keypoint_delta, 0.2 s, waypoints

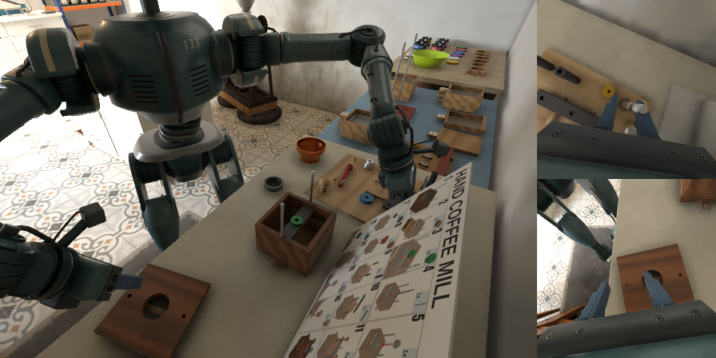R -266 420 265, 16 87 48, 95 0 -32, 59. L 332 451 456, 44 87 -21, -43 1 -90, 30. Base. Camera 512, -1 62 79, 100 2 0

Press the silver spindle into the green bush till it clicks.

R500500500 L500500500500499501500499501 B500500500
